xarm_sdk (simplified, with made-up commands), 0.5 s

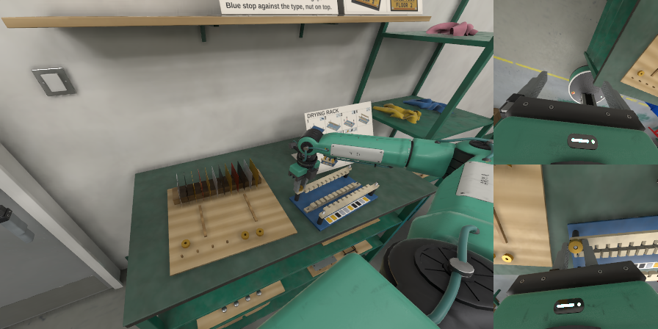R 472 -508 87, 0 1 -100, 3 -100 -1, 27. L 553 287 264, 0 0 -100, 0 -100 0, 110. Base. Head -32 38. Camera 128 -46 626, 67 -41 -62, -53 -85 0
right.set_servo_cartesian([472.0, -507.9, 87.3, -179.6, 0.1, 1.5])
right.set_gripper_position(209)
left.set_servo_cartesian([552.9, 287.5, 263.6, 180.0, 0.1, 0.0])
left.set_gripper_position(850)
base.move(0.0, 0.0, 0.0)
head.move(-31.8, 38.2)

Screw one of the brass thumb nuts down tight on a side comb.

right.set_servo_cartesian([473.0, -508.2, 87.2, -180.3, 0.3, -63.5])
right.set_gripper_position(116)
left.set_servo_cartesian([552.9, 287.5, 263.7, 180.0, 0.1, 0.0])
